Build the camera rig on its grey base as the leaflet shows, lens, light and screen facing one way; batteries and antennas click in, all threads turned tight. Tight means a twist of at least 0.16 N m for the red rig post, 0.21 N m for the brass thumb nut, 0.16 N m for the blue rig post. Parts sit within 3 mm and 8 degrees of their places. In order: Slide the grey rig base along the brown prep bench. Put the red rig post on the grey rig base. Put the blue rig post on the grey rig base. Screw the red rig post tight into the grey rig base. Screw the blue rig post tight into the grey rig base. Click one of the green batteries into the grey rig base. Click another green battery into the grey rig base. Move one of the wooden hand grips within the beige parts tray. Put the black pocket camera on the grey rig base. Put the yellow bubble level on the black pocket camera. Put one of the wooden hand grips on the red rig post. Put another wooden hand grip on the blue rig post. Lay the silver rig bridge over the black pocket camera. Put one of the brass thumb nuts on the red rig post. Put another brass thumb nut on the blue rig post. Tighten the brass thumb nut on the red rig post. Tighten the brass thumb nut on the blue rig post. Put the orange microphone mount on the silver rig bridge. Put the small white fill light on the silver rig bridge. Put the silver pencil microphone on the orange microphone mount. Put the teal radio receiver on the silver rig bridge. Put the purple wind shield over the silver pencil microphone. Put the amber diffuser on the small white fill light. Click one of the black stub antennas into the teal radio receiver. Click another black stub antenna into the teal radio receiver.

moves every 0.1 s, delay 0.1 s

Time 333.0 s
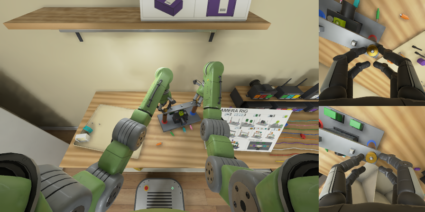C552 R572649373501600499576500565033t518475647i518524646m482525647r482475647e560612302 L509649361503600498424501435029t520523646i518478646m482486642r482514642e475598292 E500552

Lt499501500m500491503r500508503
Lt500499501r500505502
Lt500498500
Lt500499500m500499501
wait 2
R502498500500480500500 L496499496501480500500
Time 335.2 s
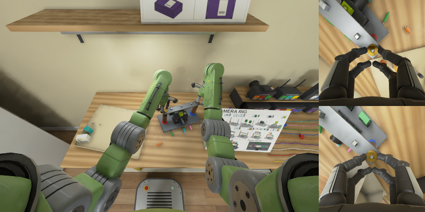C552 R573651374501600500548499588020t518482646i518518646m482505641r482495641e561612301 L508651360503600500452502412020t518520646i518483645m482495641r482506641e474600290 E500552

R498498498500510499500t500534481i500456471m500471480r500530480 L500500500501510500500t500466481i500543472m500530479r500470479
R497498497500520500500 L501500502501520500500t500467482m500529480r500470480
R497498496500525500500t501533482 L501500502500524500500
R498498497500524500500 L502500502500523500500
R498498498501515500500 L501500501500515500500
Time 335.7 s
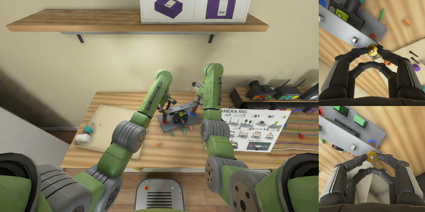C552 R572651373501600499574500568019t517483645i518518646m482505641r482496641e560613301 L509651361502600500426501432019t519518645i518483645m482496641r482505641e475600292 E500552

hold
hold
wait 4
R500498499t501517493i500475489m500484491r500516491 L499499499t499483493i500525489m500516491r500484491
R500497499t500501500i500499500m500499500r500501500 Lt501500500i500501500m500501500r500499500
Rt500499500i500501500m500501500r500499500 Lt500501500i500499500m500499500r500501500
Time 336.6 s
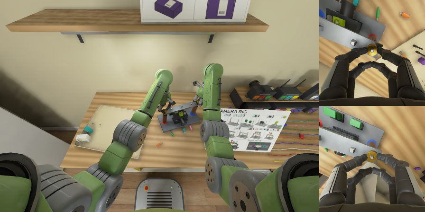C552 R572651373501600500576499565020t517483646i518518646m482505641r482495641e560613301 L509651361502600499424501435020t520518645i518483646m482495641r482505642e475600292 E500552

Rt500499500i500502500m500501500r500499500 Lt500501500i500499500m500499500r500501500
Rt500499499m500501499r500499499 Lt499501500i500499500m500499500r500501500
Rt500499499i500502500m500502500r500498500 Lt499502500i500498500m500498500r500502500
Rt501496499i500505500m500510502r500489502 Lt499504500i500497500m500497500r500503500
Rt501494500i500504500m500513504r500486504 Li500496500
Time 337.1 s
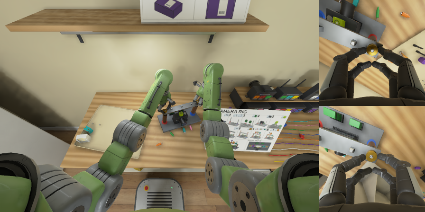C552 R572650373501600500577499564028t517478646i518522646m482510642r482491642e560613301 L509651361502600499423501436027t519522646i518479646m482492642r482509642e475600292 E500552

Rt501495501m500513504r500487504 Lt500502500
Rt501499501m500509503r500491503 Lt500498500i500497500
hold
Rm500503501r500497501 Lt500497500
Rt500501500 Li500501500
hold
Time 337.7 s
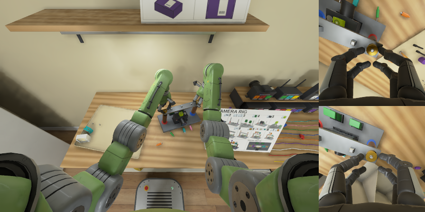C552 R572650373501600500577499564033t518475647i518524646m482524647r482476646e560613301 L509651361502600499423501436028t520521645i518477646m482490642r482511642e475600292 E500552

Rr500499500
Lt501499499
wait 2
Rt500498500i500502500m500502500r500498500 L500498499t500503500i500498500m500492502r500508502
R497496498500498500500 L497496498500499500500t499505501i500497501m500488503r500512503
R486485497499489499500m500502500 L482486493500491500500t499505502m500487504r500513504
R473475496499479498500 L465479488500482500500i500498501m500490503
R462479495499471498500 L450488484500475500500t499501501m500494502r500506501
R456490494498466498500 L442502482500470500500i500499500m500496501e473511477
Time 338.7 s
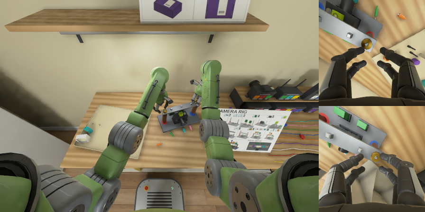C552 R564644372503600500561499579037t518473647i518526646m482526647r482474647e554607299 L499645358502600500436502423036t519526647i518475647m482477646r482524646e468599285 E500552

R455496494498464497500 L440509482500468500500e475522478
R456497495499464497500 L440511483499467501500e477524481
R458498496499464497500 L440512487499467501500e479518484
R458498496500464497500 L440511492499468501500
R458498495500465498500 L440511495499468501500
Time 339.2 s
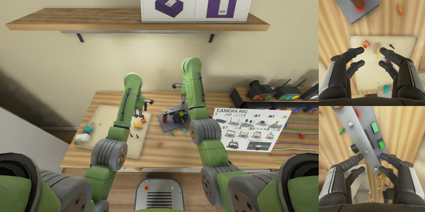C552 R541641370509600501496499600037t518473647i518526646m482526647r482474647e543604296 L467650350502600502492502400036t518526647i518474647m482474647r482526646e456607275 E500552

R457499494500465498500 L440511497500468501500
R457499494501464497500 L439510497500469501500
R458499494502464498500 L439510496500470501500
R458499494502465498500 L440511494500471501500
R458500495502465498500 L441511492500472501500
